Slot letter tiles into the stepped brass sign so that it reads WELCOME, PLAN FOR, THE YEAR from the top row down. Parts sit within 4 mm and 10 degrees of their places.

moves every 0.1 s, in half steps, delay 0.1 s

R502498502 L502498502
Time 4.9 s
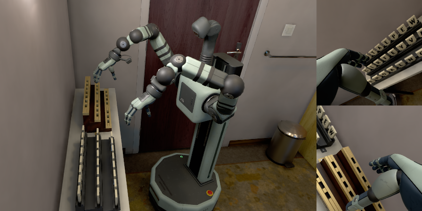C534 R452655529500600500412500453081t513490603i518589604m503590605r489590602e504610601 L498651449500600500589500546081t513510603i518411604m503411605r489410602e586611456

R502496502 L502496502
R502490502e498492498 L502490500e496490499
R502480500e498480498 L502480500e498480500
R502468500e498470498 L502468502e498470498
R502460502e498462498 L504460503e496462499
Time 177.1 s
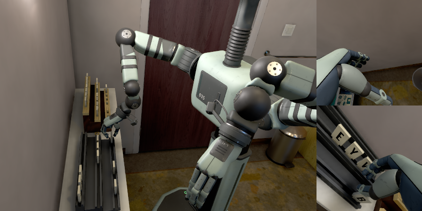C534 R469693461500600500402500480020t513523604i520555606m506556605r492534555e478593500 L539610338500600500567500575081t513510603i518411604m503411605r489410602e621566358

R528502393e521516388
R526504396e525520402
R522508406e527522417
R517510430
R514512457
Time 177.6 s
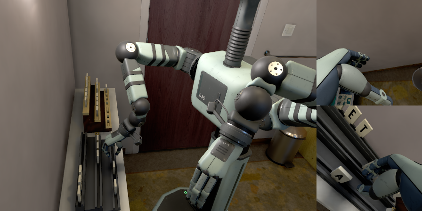C534 R476695434500600500402500481020t513523604i520555606m506556605r492534555e485598475 L539610338500600500567500575081t513510603i518411604m503411605r489410602e621566359

R506506483
R502504498
R499500504
hold
R500498502
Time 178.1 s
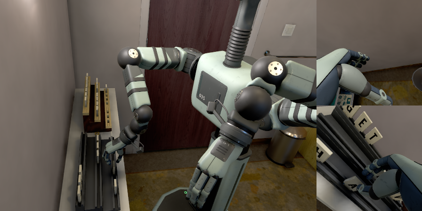C534 R477697430500600500402500481020t513523604i520555606m506556605r492534555e486599473 L539610338500600500567500575081t513510603i518411604m503411605r489410602e621566359

hold
R499498504
R497498506
hold
R499500504
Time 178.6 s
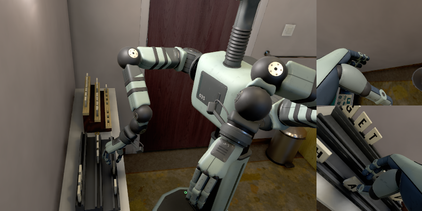C534 R476696430500600500402500481020t513523604i520555606m506556605r492534555e485599473 L539610338500600500567500575081t513510603i518411604m503411605r489410602e621566359

hold
hold
R504510503
R503520504t500502500i500498500m500498500
R503526504t500503500m500499500
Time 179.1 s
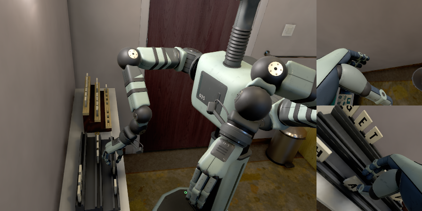C534 R477699431500600500402500481019t513523604i520555606m506555605r492534555e485600473 L539610338500600500567500575081t513510603i518411604m503411605r489410602e621566359

R502526502t501507499i499496499m499497499r500500499
R502522502t500502500i500497500m500498500r500500501
R500514502t500503500i500495500m500496500r500500501
Rt499502500i500496500m500496500
R502502502t500503500i500494500m500496500
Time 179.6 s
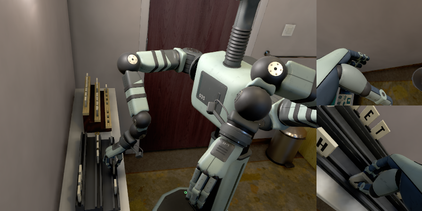C534 R477704430500600500402500481009t513529604i520549605m505551605r492534556e486604472 L539610338500600500567500575081t513510603i518411604m503411605r489410602e621566359

Rt500503500i500495500m500496500
R502496502t500500501m500496500
R500482502t500499500i500500499m500495500
R499466504t500504499i499497499m500500499
R498442512t501510497i499496499m500499499r500500498
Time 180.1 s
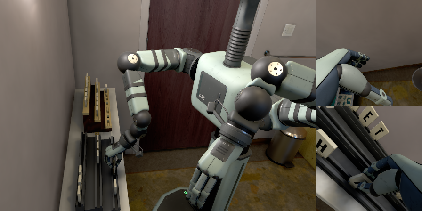C534 R477701430500600500402500481006t513528605i520546605m506546605r492534556e486601472 L539610338500600500567500575081t513510603i518411604m503411605r489410602e621566359

R496426528t501514495i499494498m499498498e489446541
R489428553i499493498m499496498r500500497
R481444580t502511496m500495497
R477466598r500500498
R476484606i498493497m500494498r500500498
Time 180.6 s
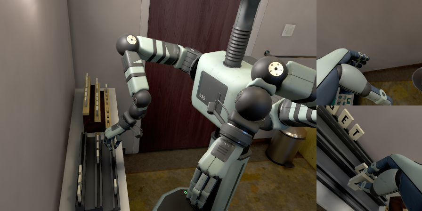C534 R473685446500600500402500481003t512530604i521545606m506548605r492534552e482589490 L539610338500600500567500575081t513510603i518411604m503411605r489410602e621566358

R476496608m499495498r500500498
R476500608e489508634
R478502608r500500498
R478502608
R478504608
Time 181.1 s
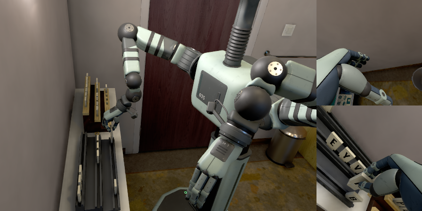C534 R466685474499600500402499481003t512530604i521545606m505547605r492534549e481590525 L539610338500600500567500575081t513510603i518411604m503411605r489410602e621566358

R476502606r500501498
R479502600
R480502592500498502500
R483502584
R484504577498498502500r500501499e619634596
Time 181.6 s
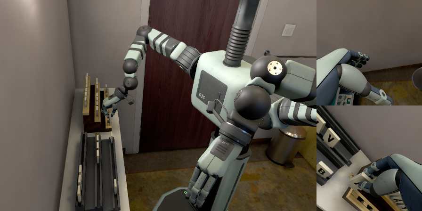C534 R460685499498600500402498480003t512530604i521545606m505547605r492535548e504609565 L539609338500600500567500575081t513510603i518411604m503411605r489410602e620566358

R484504577e609616559
R482504590e602588540
R479502600
R478502606
R478502606500500502500
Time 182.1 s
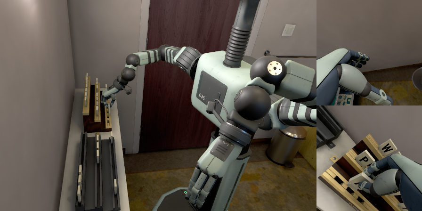C534 R454686523498600499402498480003t512530604i521545606m505547605r492536547e530632575 L539610338500600500567500575081t513510603i518411604m503411605r489410602e620566358

R476502606
R474502606e532514502
R474500606
R476500604
R476502604
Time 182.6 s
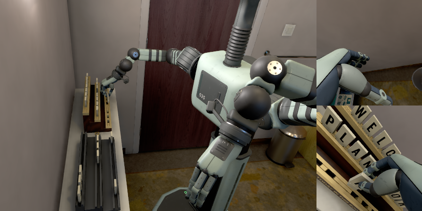C534 R448687551497600498402497480003t512530604i521545606m505547605r492536547e538634576 L539610338500600500567500575081t513510603i518411604m503411605r489410602e620566358

R476504604
R477510598
R480516588e476492497
R486522563502500502500
R493524535
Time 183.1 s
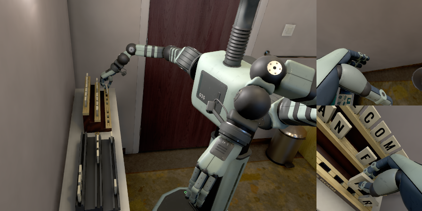C534 R442691575497600499402497480003t512530604i521545606m505547605r492536547e533631576 L539609338500600500567500575081t513510603i518411604m503411605r489410602e620566358

R498516514
R501504504
hold
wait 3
R504498499
R504498497
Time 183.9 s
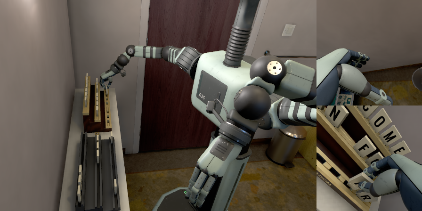C534 R442693577496600499402496480003t512530604i521545606m505547605r492536547e533631576 L539609338500600500567500575081t513510603i518411604m503411605r489410602e620566358

hold
hold
hold
R502500498496508501500
R504502497493516505500
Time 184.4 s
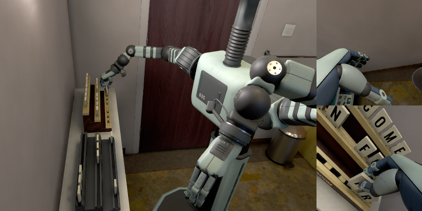C534 R442693576496600498402496482003t512530604i521545606m505547605r492536547e533631576 L539609338500600500567500575081t513510603i518411604m503411605r489410602e620566358

R504502497493516505500
R504502499495512505500
R502506500
R502512500
R502516498500500500500
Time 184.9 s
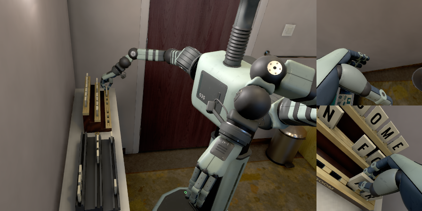C534 R442695576492600495401492491003t512530604i521545606m505547605r492536547e536635575 L539609338500600500567500575081t513510603i518411604m503411605r489410602e620566358

R502518500
R504516501
R502512500
R502506498
hold
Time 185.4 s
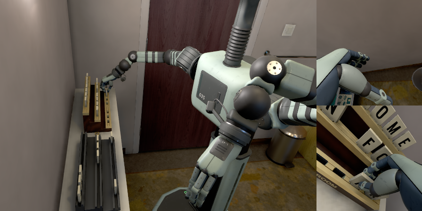C534 R442699576492600495401492491003t512530604i521545605m505547605r492536547e536636575 L539609338500600500567500575081t513510603i518411604m503411605r489410602e620566358

hold
hold
Rt502506499i499496499m500497499
Rt501500500i500500501m500499500
Rt500499500i500501500m500501500
Ri500501500
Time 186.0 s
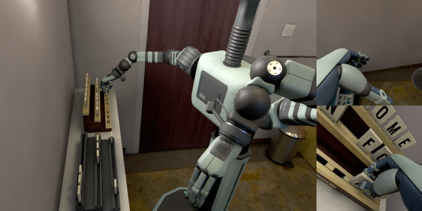C534 R442699576492600495401492491005t512529604i521546607m505548605r492536547e536636575 L539610338500600500567500575081t513510603i518411604m503411605r489410602e620566358

Rt500499500i500501499m500501500
Ri500503500m500502500
Rt500497499i500506498m500504500
Ri500507498
R502498500i501508499r500500501
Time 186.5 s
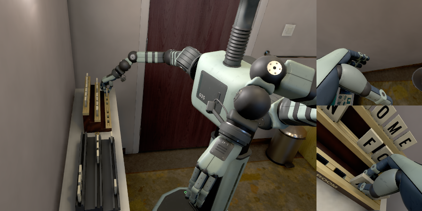C534 R442699576492600495401492491010t512526604i520547606m505551605r492536547e536636575 L539609338500600500567500575081t513510603i518411604m503411605r489410602e620566358

Rt501500500i500506500r500499504
R502490500t501501501r500498505
R502476500i499500500m500501500r500498506
R503464494r500499505
R506462483
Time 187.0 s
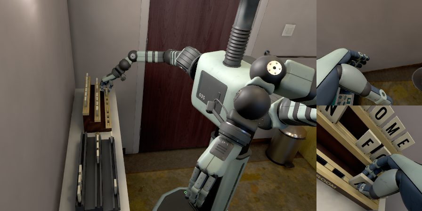C534 R442696576492600495401492491015t513526604i520553605m505553605r492534553e536634576 L539609338500600500567500575081t513510603i518411604m503411605r489410602e620566358

R513470461e516508500
R521478434
R526484413t500497500i500502500m500503500
R529490401
R532494397500498498500i500502500e509514495
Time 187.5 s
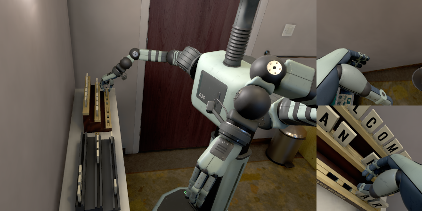C534 R446690561492600495401492491017t513525605i520554605m505555605r492534555e542637575 L539609338500600500567500575081t513510603i518411604m503411605r489410602e620566358

R530496395e499512496
R528496395502496498500e486506496
R530498397502496498500e476500495
R528496397502496498500e462492495
R526496396501496496500e444484495
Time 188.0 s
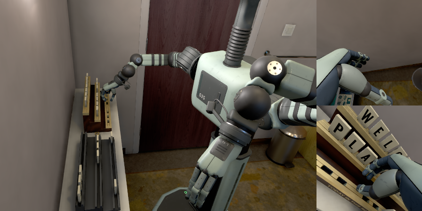C534 R453690533494600497401494489020t512523605i520555605m505556605r492534555e537638574 L539609338500600500567500575081t513510603i518411604m503411605r489410602e620566358

R522498394501494496500e425472490
R520498394501494496500e405452484
R516496409502496498500e402438479
R510496437502498498500e416436477
R508498457500498498500e428428478
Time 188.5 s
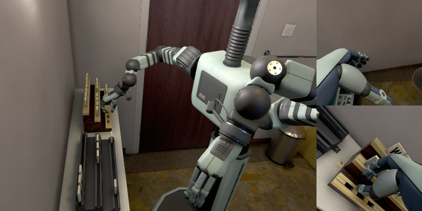C534 R457690507497600498401497485020t512523605i520555605m505556605r492534555e515626570 L539610338500600500567500575081t513510603i518411604m503411605r489410602e620565358

R504496472e426394466
R506496472e420368447
R507496465500498500500e422390431
R506498442502498498500e417410398
R502496420502496498500
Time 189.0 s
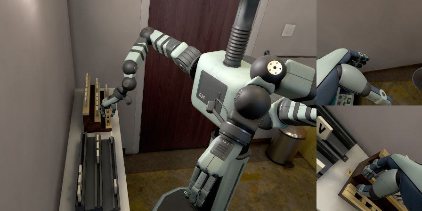C534 R459689498498600499401498483020t512523605i520555605m505556605r492534555e495598555 L539609338500600500567500575081t513510603i518411604m503411605r489410602e620566358

R503496400
R502496393500496498500
R502496393
R502496393
R500496393500500500500
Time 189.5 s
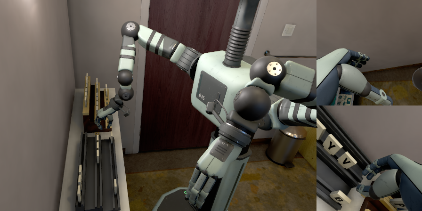C534 R459689471500600500402500480020t512523605i520555605m505556605r492534555e480589517 L539610338500600500567500575081t513510603i518411604m503411605r489410602e621566358

R500496395e495506386
R499498399e501512399
R498502405e506516410
R498506425
R501510450
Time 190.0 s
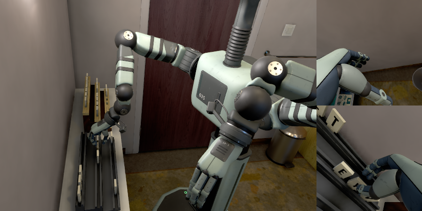C534 R458690444500600500402500480020t512523605i520555605m505556605r492534555e480591492 L539610338500600500567500575081t513510603i518411604m503411605r489410602e621566358

R501508476
R501504494
R500500502
hold
hold
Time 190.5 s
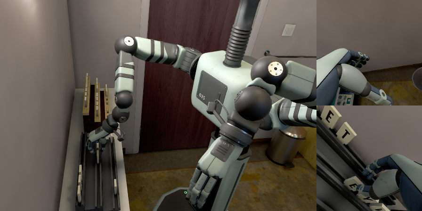C534 R458691439500600500402500480020t512523605i520555605m505556605r492534555e481593488 L539610338500600500567500575081t513510603i518411604m503411605r489410602e621566358

hold
hold
R499500506
hold
hold
hold
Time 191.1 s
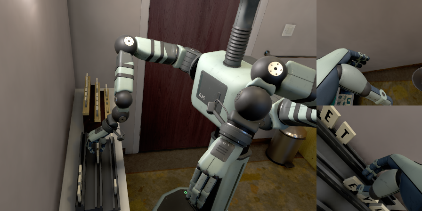C534 R458691439500600500402500480020t512523605i520555605m505556605r492534555e481593489 L539610338500600500567500575081t513510603i518411604m503411605r489410602e621566358

hold
R501508504
R499518504t500502500i500499500m500499500
R499526504t500503499
R500526502t501507498i500497499m500498499r500500499
R502522502t500503500i500498500m500498500r500500501
